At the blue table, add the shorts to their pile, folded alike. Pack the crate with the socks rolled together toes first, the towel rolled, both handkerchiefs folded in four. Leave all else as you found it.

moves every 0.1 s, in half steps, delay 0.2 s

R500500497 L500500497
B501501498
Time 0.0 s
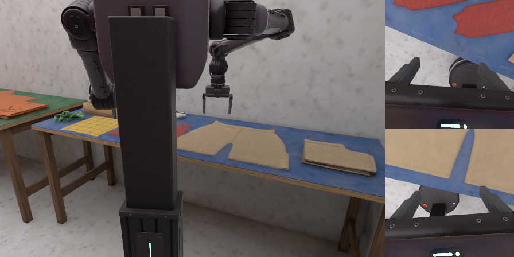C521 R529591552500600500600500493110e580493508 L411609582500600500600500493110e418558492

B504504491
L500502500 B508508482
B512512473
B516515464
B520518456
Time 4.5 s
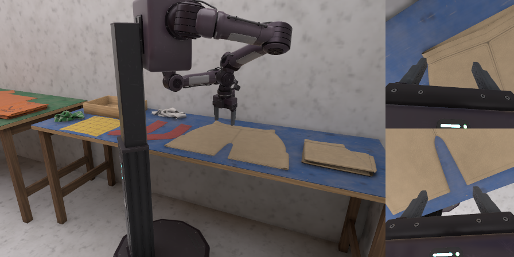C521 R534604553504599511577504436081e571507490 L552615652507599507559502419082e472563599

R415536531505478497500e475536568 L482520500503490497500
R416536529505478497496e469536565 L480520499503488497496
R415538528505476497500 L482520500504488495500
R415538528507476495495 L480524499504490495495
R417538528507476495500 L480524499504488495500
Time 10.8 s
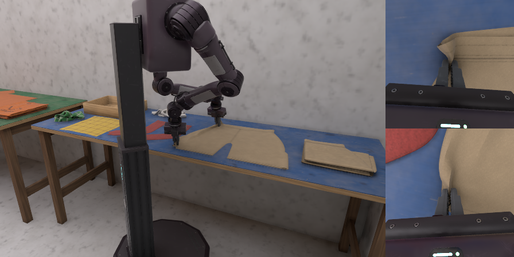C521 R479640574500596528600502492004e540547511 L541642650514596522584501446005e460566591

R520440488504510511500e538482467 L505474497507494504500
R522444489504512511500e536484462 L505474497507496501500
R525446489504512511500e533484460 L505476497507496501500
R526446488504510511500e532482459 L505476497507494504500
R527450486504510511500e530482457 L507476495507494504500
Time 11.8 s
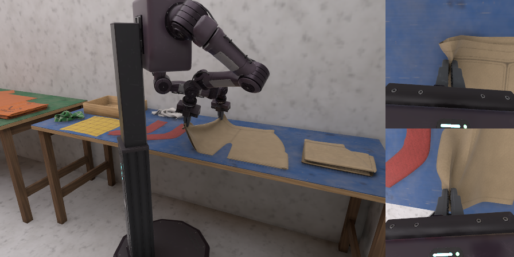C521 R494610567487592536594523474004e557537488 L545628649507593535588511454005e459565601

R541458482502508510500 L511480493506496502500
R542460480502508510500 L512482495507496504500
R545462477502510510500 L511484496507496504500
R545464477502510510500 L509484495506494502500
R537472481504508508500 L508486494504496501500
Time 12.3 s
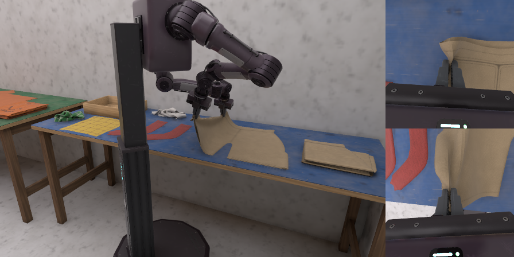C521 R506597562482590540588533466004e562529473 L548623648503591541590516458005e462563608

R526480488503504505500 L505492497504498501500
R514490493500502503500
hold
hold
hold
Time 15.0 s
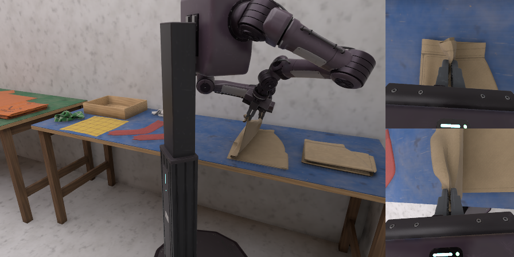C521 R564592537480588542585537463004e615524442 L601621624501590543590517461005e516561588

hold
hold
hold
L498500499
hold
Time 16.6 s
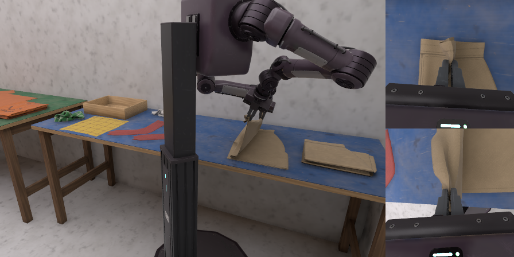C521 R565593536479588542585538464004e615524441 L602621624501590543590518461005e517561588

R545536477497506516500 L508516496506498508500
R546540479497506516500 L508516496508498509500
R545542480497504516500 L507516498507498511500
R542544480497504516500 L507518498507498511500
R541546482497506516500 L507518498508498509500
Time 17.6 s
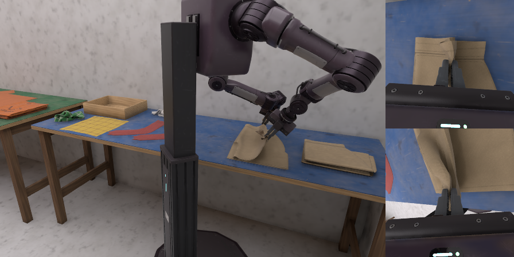C521 R587614527459581541568558455004e611526432 L607629622484583553587537467005e536557586

R530556489497506513500 L507520498508498509500
R526558488496506515500 L504522498508498509500
R522558489497504513500 L504520498506498508500
R518550491498502512500 L504516498505498507500
R512536495498502509500 L503512500
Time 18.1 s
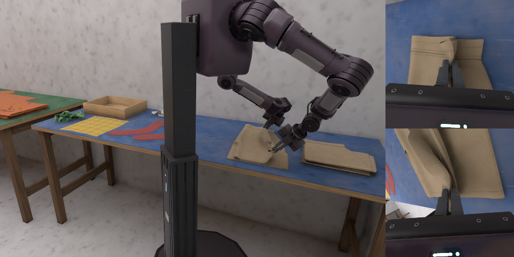C521 R595630524449575542557566450004e611531440 L609635621476578558584546472005e547553580

R505520497 L500506500502500501500
R498506499 L497502500502500501500
hold
L497502500
hold
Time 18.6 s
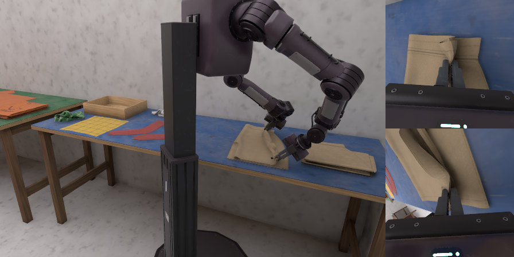C521 R598636523446573542553568449004e611534445 L610637621473576559583549474005e551550577

hold
hold
hold
hold
R498502499
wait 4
R498500499500500500507 L497500500500500500510
R500498497500500500517 L498498499500500500517
R501498496 L500496497
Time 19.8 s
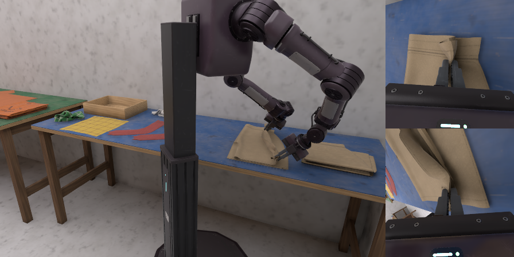C521 R598636523446573542553568449004e611534445 L610637621473576559583549474005e551550577

R504496495500500500525 L498494496500500500524
R505492494 L499492494
R508488494500500500531 L502490488500500500514
R510484490 L506482484
R514478486498500499536 L507476479500500500505
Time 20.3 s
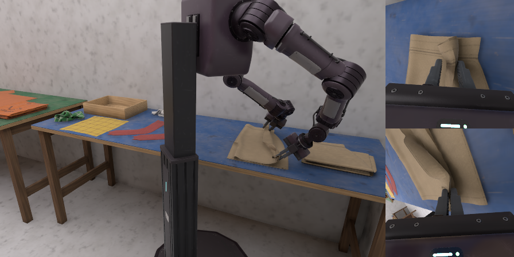C521 R600634522446573542553568449004e611532443 L611635620473576559583549474035e550551578

R517470486498498490500 L506472477497500497500
R520464485495494481513 L506470474492500494505
R521454484492492475500 L505464468489500491500
R522446482492490472505e513452469 L506458464489502491505
R525438479492490472500e511448468 L506454458488502493500
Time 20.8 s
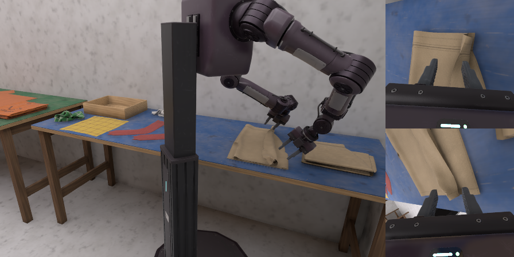C521 R605624518454581537563559449045e613525436 L613626612477581555585544471045e546553581

R525436479493492474500e507452469 L504454457488500493500
R514458486497494485500 L502472473
L499492492
hold
hold
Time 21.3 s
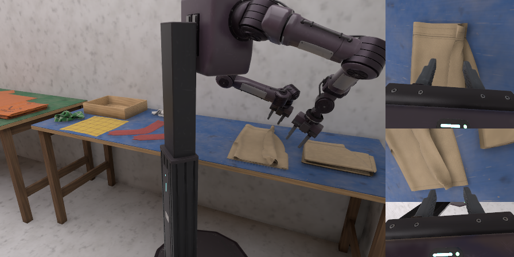C521 R610612513467589531575544451050e615515429 L615617604481585549587538467050e543553585

hold
hold
R497500500 L497500500
R497500503
R497500503498500499500
hold
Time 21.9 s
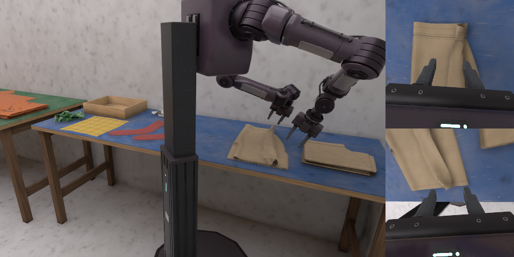C521 R610612514467589531575545451050e615515429 L615617604481585549587538467050e543553586

hold
L497500500
R495502503500496500503 L496500502498504499500
R492502509500490497500 L493502502497510497500
R488502518501482493506 L487504503496518499504
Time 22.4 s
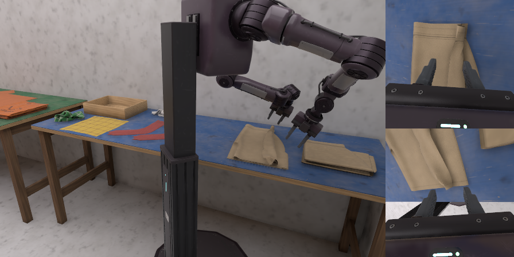C521 R610612514467590530575544451050e615516430 L615617604481585549587538467050e542553586

R481502526502474491500 L485504503493524499500
R479504529502470491504 L485502506493528496506
R481506529500468490500 L485504503493532496500
R481508529500468490504 L486506501491532498503
R480510528500470490500 L486506501491530498500
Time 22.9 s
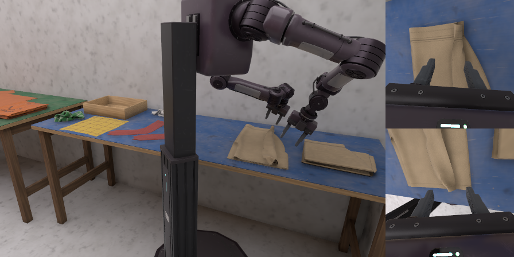C521 R606612520467591524587539469060e618517439 L612618605493588546578533447056e530557589

R481510526502470488505 L489506501493530496500
R483510527502468488500 L490506500493530496500
R482512524500468490504 L488508498493530496504
R482514524500468490500 L490510500493530496500
R485514524500470490504e505496551 L491510498493532496503
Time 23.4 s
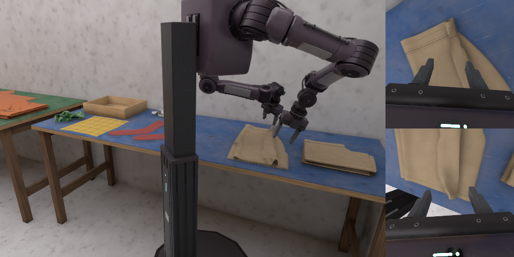C521 R601615528471594515595530498073e620518452 L609619606508592539560527424063e516562585

R484516523500470490500 L493510496491532498500
R484516523502468488504 L493510496493530499500
R484516523502468488500 L493510496494530498500
R487518523500470490505 L493512496493530496505
R487518523500470490500 L494512495493530496500
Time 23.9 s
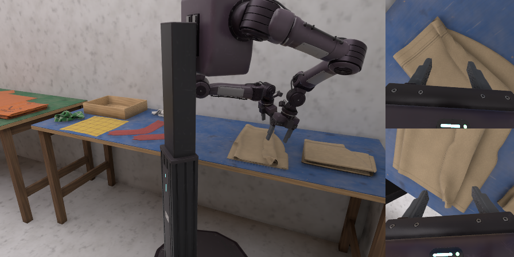C521 R597619535476597508594521527081e620518465 L607621605520594527535519408066e508565574

R485518521500468490504 L495512496493530496500
R485520521502468488500 L495514496491530498500
R486520520502470488504 L497516495491530498505
R488520521502470491500 L495514493493530496500
R489522520500468490500 L495516493493532496500
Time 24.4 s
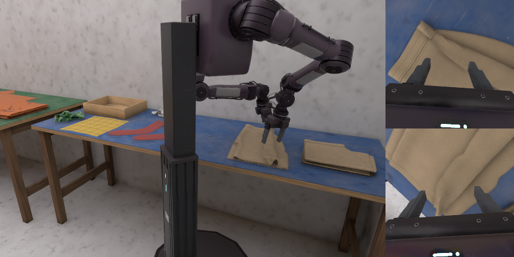C521 R594624541485599502583512554094e618519478 L606625604528595513507511401076e507566562

R486524520502468488500e486498543 L498520493491530498500
R486530520502468488504e482500544 L499526492491530498503
R489534520500470490500 L500532490493530496500
R489536517502470491500 L503534490493530496500
R493534512502472491500 L503534490494528498500
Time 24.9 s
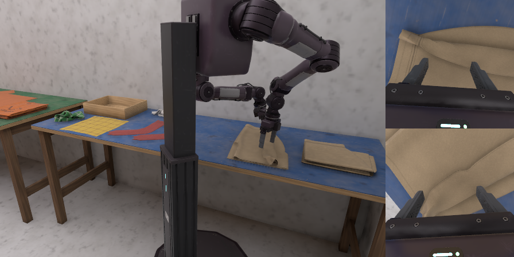C521 R591631547494600500564504577098e613520490 L605631603532595496477504403079e514565556

R496532505501480493500 L505530491496520499500
R503528500501490496500 L508524494
R508522496 L509518495498502499500
R508516494 L507514495
R505510494 L504510498
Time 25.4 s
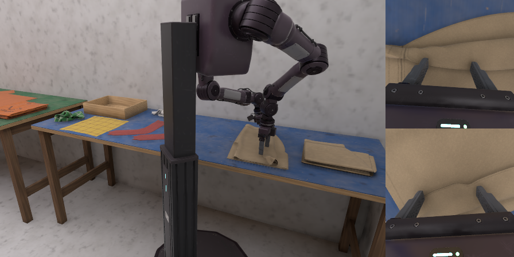C521 R590639549500600500549500587098e609523494 L607638600532594486461500408079e519565559

L501504498
hold
hold
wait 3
R503502497 L500502497
hold
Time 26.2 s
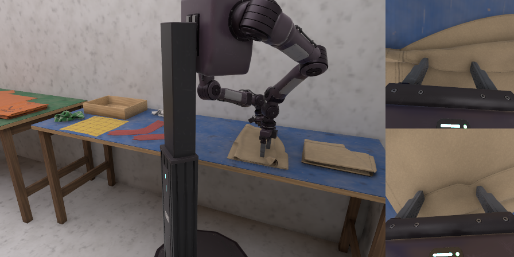C521 R591641548500600500549500587098e609524494 L608640600532594486460500408079e520565560

hold
hold
R511502493 L511502493
R524502486 L523502488
R531502484 L528500484
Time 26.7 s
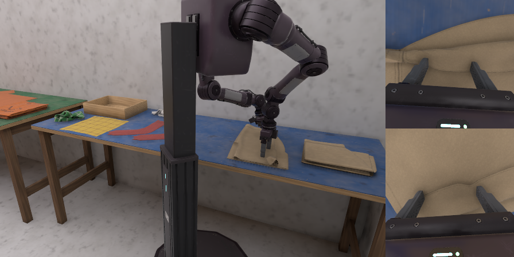C521 R592641548500600500549500587098e609523493 L609640600532594486460500408079e520565560

R531504484 L528502484
R530504486 L527502486
R531502484e509506476 L526502485
R531502484 L526502485
R526504485 L524502486
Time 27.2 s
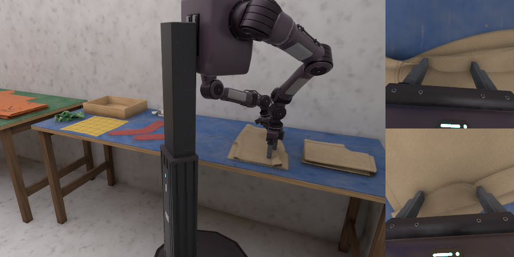C521 R601641545500600500549500587098e612523489 L617640596532594486460500408079e524564562

R515502491 L515500491
hold
hold
R498502499
hold
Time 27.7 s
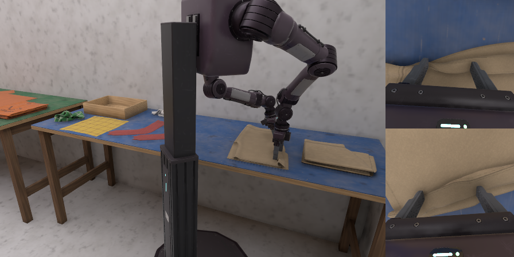C521 R605641542500600500549500587098e613523487 L621640594532594486460500408079e526564563

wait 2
Le495502522
Le491502536
R501502498 L499502502e494500536
R507502495 L504500498503500500500e495500525
R516502490 L509498495507500498500e494500516
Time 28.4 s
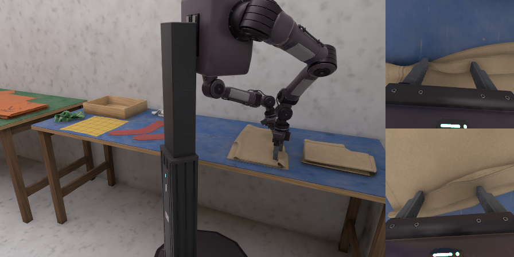C521 R605641542500600500549500587098e613523487 L621640594532594486460500408079e525564569

R520500488 L513496490508500496500e495500509
R522500489 L513496490507500495500
R522500489 L515496491505500497500
R522500489 L516496493
R522500489 L518496491
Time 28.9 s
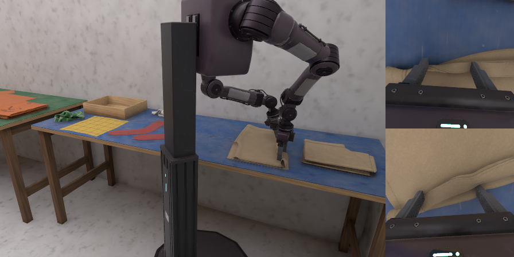C521 R611641540500600500549500587098e614522484 L624639592534594492460506408079e524564571

R522500489 L516496490
R518496491 L510492490497500497500
R514490493 L506484489494500495500
R512474495 L500470487491500492500
R513456497 L497452485490500490500
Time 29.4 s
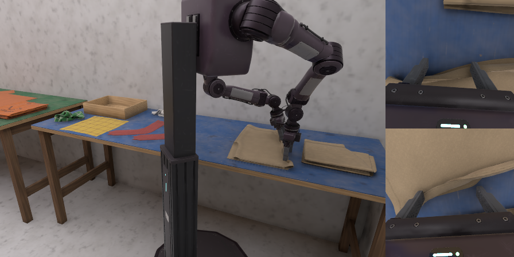C521 R616639538500600500549500587098e616520482 L628637590536593490460505408079e526563570

R510438500 L494436482489500488500
R507432501 L491430480488500490500
R504454501 L493454486
L497486495
hold
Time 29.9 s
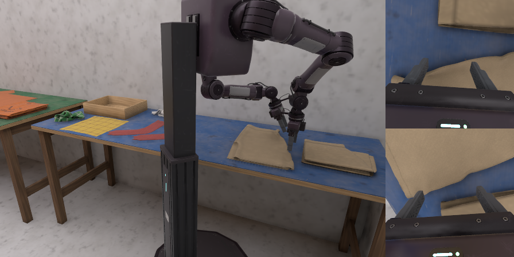C521 R619625537500600501549500587098e620511478 L627621586544588482461500408079e524564561

hold
hold
R497500497
R486500501 L491502505502500501503
R464502509500498500500 L476504517502500507500
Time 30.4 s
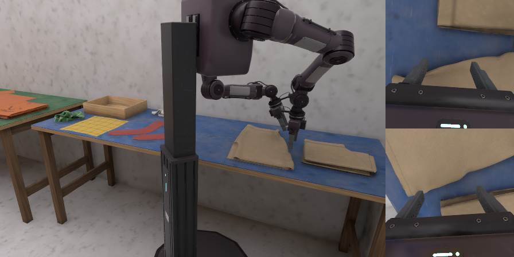C521 R619625538500600500549500587098e620511478 L627621586543588481461500408079e524564561

R435504519500496500500e492504522 L458508532504500511507
R409506526500496500500e486510535 L442512545507500516500
R399508528498494499500 L432516551509500520503
R402512528498494499500 L436518549511502522500
R412514526500494500500 L440522544509500523504
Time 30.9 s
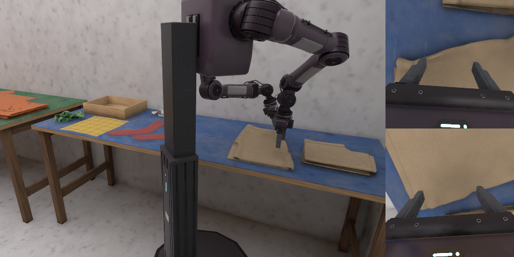C521 R601626543500600500546500589098e617514485 L615624595532594486461500408089e521565563

R421516520500494500500 L447524539509500523500
R431518518500494500500 L454526534509500520504
R440520516500494500500 L459526531509500520500
R447524514 L463528526508500519500
R453530513501498498500 L469532521506500515500
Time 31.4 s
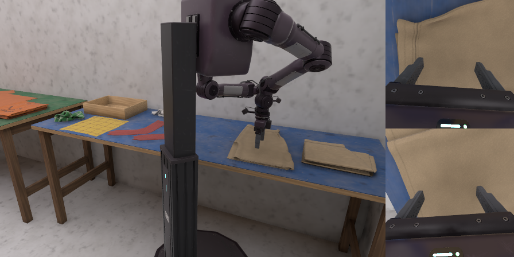C521 R580630549500600500541500591098e610521495 L601630606512599495460500408097e517565570

R463534511 L475536518505500512503
R474536507 L480534515507500511500
R485534503 L488530508504500508500
R493528502e487524494 L496526502502500504500
R498520499e490520490 L498520499
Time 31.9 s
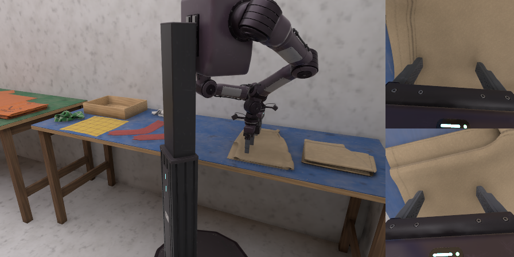C521 R571639552501600500540500592098e603528500 L595639611500600499460500408100e517564578

R498514496 L500512497
R498508499 L500506497
hold
L500504497
hold
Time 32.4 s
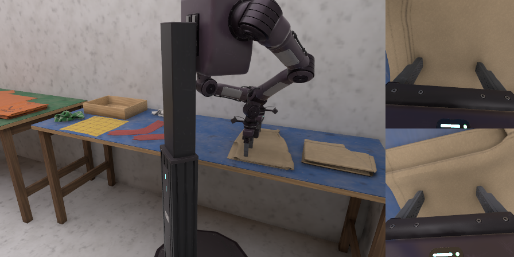C521 R571642552501600500540500592098e601531499 L595642611500600500461500408100e517564579

hold
R494504501 L492504501
R487502503 L485504506
R485502503 L481504508
R485502503 L479504506
R486502504 L481502508
R486502504 L481502508
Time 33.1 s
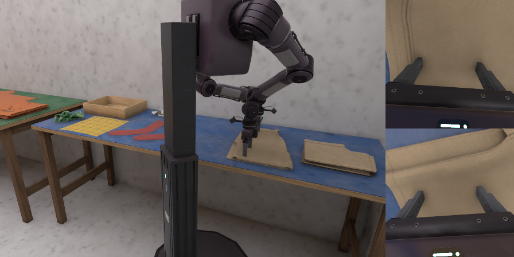C521 R569642553501600500540500592098e600531500 L593642612500600500460500408100e515564579

R490502502 L486504504
hold
hold
hold
R500490500 L496490502500500500497
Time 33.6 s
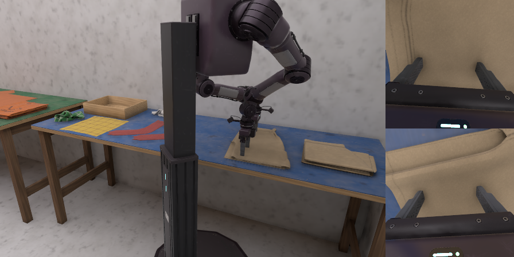C521 R567642554501600500540500592098e598532500 L591642614500600500460500408100e513564579

R501478498500500500496 L495478503500500500494
R503472497 L493472502500496500500
R505470497500500500494 L493472502500490500490
R509478495 L493482505500480500500
R511486493 L491492505500470500496
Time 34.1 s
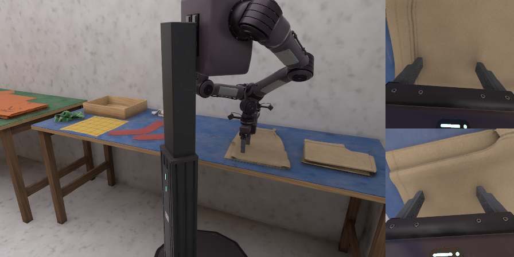C521 R568636554501600500540500592097e601529499 L589636615500600500464500407090e513565576

R512490495 L491496505500466500500
R512492495502500501496 L489496504500466500495
R515494491 L491496505500468500500
R518494491500500500500 L491496505500468500496
R519494492 L489498504500466500500
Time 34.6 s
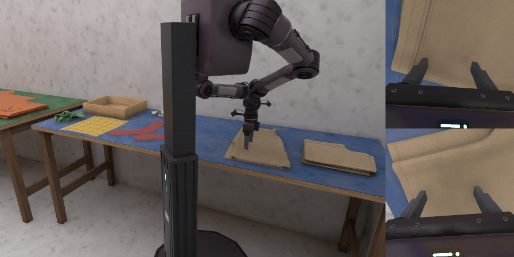C521 R572632552500600500540500592088e605527497 L587634617500600500493500400081e512565572

R519494492500500500495 L489498504500466500496
R521494494 L488498505500468500500
R524496493 L488498505502468501496
R523498491 L488498505502468501500
R523496491500500500496 L488498505500466500496
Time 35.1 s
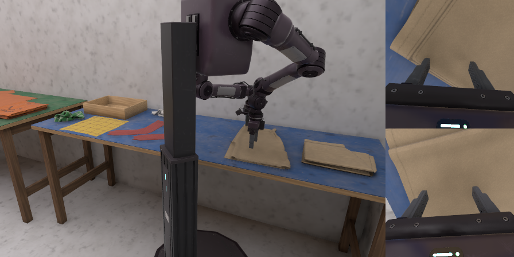C521 R578630550500600500540500592083e608525494 L584633618500600500525500403069e510566570

R523496491 L486500504500466500500
R525498492 L486500504500468500496
R525498492 L486500507500468500500
R526498490500500500496 L486500507500466500495
R523498491 L485500506500466500500
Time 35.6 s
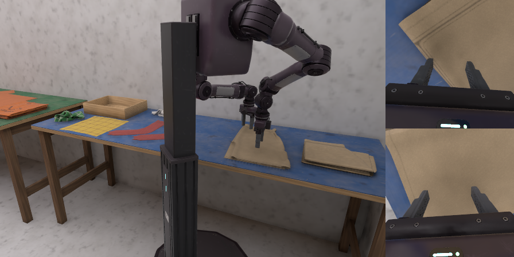C521 R585629549500600500540500592079e611522491 L581633620500600500554500416061e509566567

R523498491 L485500506500468500496
R523498491e509486495 L485500506500468500500
R524498493500500500496 L486502507500468500496
R524496493 L485506509500468500500
R522496492 L482512509502468501496
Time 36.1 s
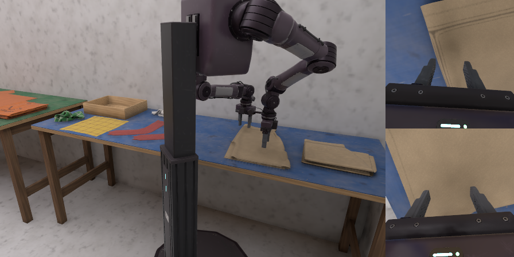C521 R591628546500600500540500592071e614520488 L577633623500600499578499437048e509566565

R519498492 L484522507502472501500
R517500496 L489530507500478500500
R515500497 L495530503501486498500
R511500496 L497526500
R505502497 L497518497500500500500
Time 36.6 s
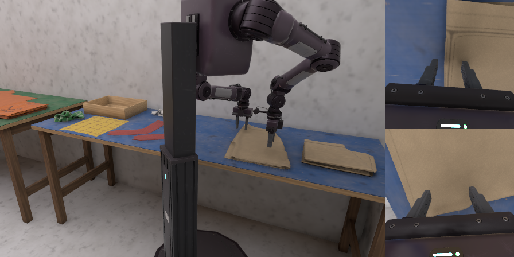C521 R597628545500600500540500592071e615518486 L574639625500600500590500457044e509566565

R501502498 L500510497
L498506499
hold
hold
hold
